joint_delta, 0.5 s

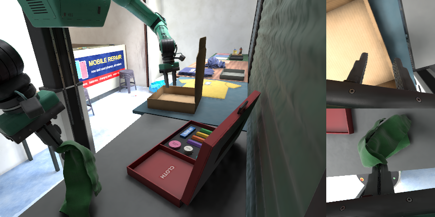R joints -14 39 9 112 57 -92 13, 398 -410 199, 7 29 -95, -6 -95 -30, 2. L joints 26 62 -67 120 42 -68 35, 395 292 160, 13 -5 -99, -42 -91 -1, 45. Torso joints 901. Base. Camera 778 -627 448, -39 83 -40, 91 42 -1

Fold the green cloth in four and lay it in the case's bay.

R519429459632504455646498 B500500500
